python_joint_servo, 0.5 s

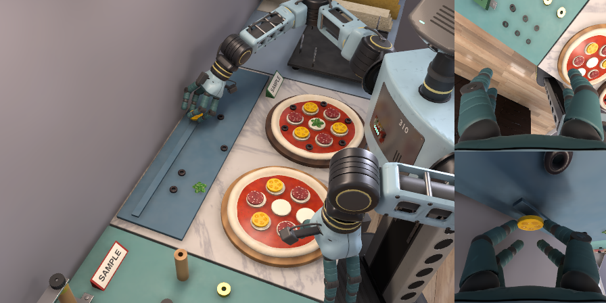R joints 104 83 -109 115 76 -47 -69, 542 -334 53, 62 18 -77, -27 96 0, 36, tips 19 -26 131, 19 27 131, -19 19 130, -19 -19 129. L joints -10 135 28 96 -45 95 -66, 417 317 267, 0 0 -100, 0 -100 0, 112, tips 19 66 131, 19 -66 131, -19 -66 131, -19 66 131. Torso joints 617. Base. Camera 676 659 964, -16 -66 -73, -98 22 2
right.servo_j([1.817, 1.451, -1.901, 2.000, 1.325, -0.814, -1.202])
right.gripper.move(0.036)
right.move_thumb(0.019, -0.026, 0.131)
right.move_index(0.019, 0.027, 0.131)
right.move_middle(-0.019, 0.019, 0.130)
right.move_ring(-0.019, -0.019, 0.129)
left.servo_j([-0.181, 2.357, 0.482, 1.677, -0.777, 1.659, -1.156])
left.gripper.move(0.112)
left.move_thumb(0.019, 0.066, 0.131)
left.move_index(0.019, -0.066, 0.131)
left.move_middle(-0.019, -0.066, 0.131)
left.move_ring(-0.019, 0.066, 0.131)
torso.move(0.617)
base.move(0.000, 0.000, 0.000)

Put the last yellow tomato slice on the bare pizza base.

right.servo_j([1.838, 1.449, -1.875, 2.025, 1.335, -0.860, -1.181])
right.gripper.move(0.020)
right.move_thumb(0.019, -0.021, 0.130)
right.move_index(0.019, 0.019, 0.129)
right.move_middle(-0.019, 0.017, 0.129)
right.move_ring(-0.019, -0.017, 0.129)
